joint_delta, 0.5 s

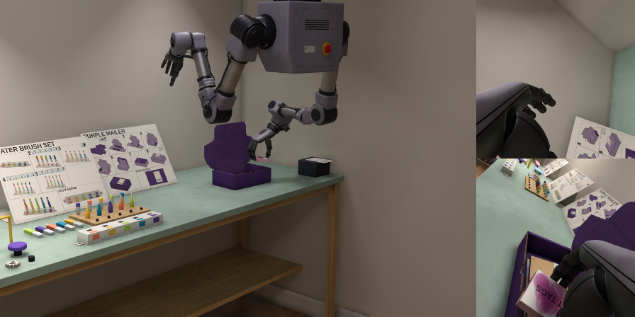R joints 7 5 87 44 -81 -73, 448 -186 121, 2 8 -100, 32 94 8, 45, tips 14 15 124, 23 75 126, 5 75 125, -13 75 122, -33 70 110. L joints 24 2 132 17 -103 -28, 522 237 495, 36 11 -92, -78 58 -24, 96, tips 15 19 119, 27 -112 121, 5 -114 121, -17 -114 118, -41 -109 99. Torso joints 751. Base. Camera -1778 1693 693, 77 -61 -19, -62 -79 0

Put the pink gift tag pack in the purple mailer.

R600423356456443356485t501516497i499492499m500495499r500498500l500500500 L499500500501500501499t500500500i500500500m500501500r500501500l500500500 B500500500
